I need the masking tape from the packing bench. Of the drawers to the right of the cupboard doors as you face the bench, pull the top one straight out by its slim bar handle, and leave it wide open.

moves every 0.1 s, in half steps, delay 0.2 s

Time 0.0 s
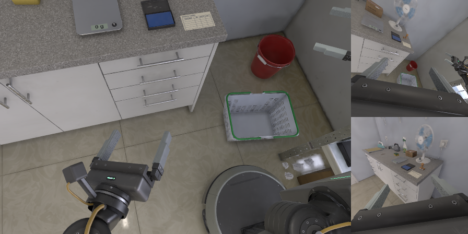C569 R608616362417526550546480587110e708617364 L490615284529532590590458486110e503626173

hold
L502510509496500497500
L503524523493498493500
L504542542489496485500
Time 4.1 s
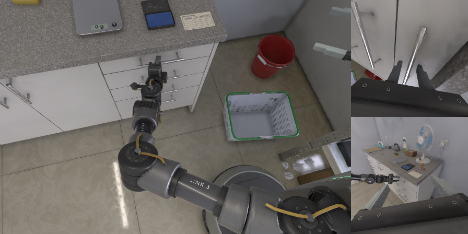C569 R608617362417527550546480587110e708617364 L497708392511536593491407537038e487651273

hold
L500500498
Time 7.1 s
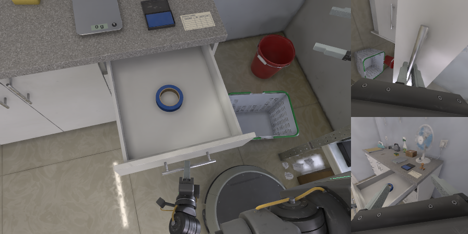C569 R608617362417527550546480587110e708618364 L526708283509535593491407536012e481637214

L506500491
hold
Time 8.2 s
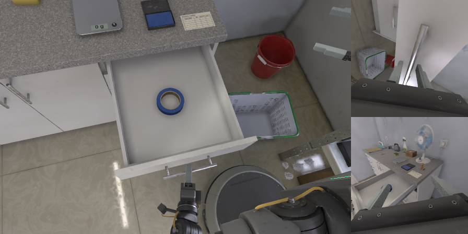C569 R608617362417526550546480587110e708618364 L527708279510536593491407537039e481637213

L494476442
L495478444
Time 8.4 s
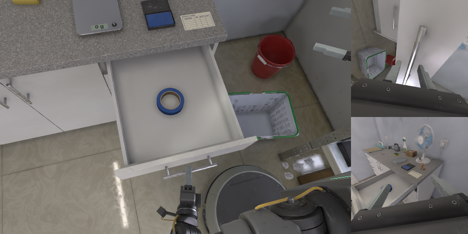C569 R608617362417527550546480587110e708618364 L526707276510536593491408537045e481635212

L497482456
L497490473
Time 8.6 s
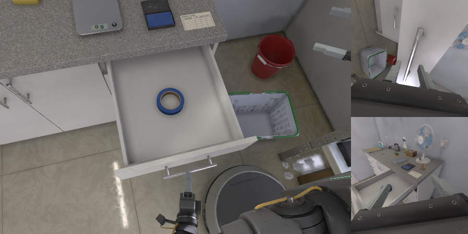C569 R608617362417527550546480587110e708618364 L526704270510537592491408538045e481631210

L497494485
hold
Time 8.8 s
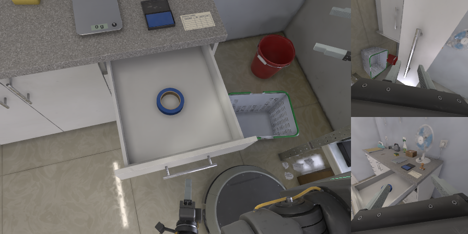C569 R608617362417526550546480587110e708618364 L525702265510537592491408538045e481630209

hold
hold
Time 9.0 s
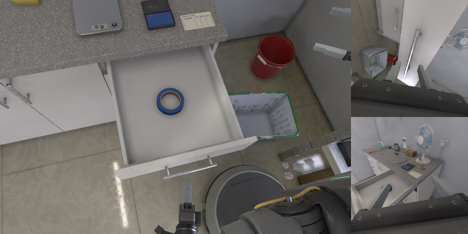C569 R608617362417527550546480587110e708618364 L525702263510537593491408537045e481629209

hold
hold
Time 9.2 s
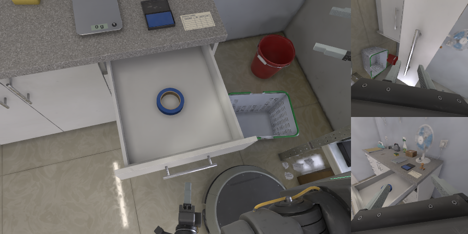C569 R608617362417527550546480587110e708618364 L525702263510537593491408537045e481629209

hold
hold
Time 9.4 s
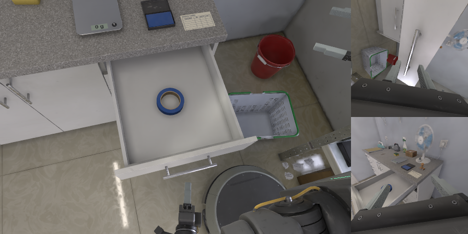C569 R608617362417527550546480587110e708618364 L525702263510536593491408537045e481629209

hold
hold
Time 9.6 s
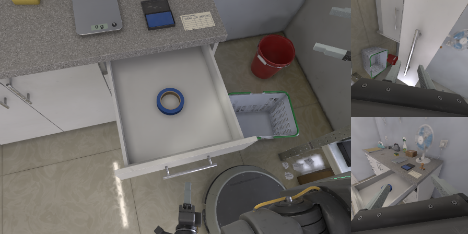C569 R608617362417527550546480587110e708618364 L525702263510536593491408537045e481629209

hold
hold
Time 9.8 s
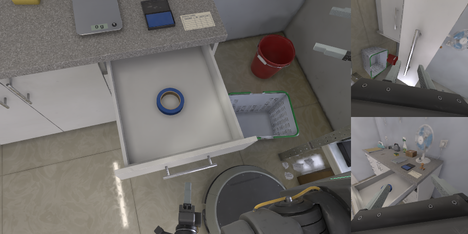C569 R608617362417527550546480587110e708618364 L525702263510536593491408537045e481629209

done
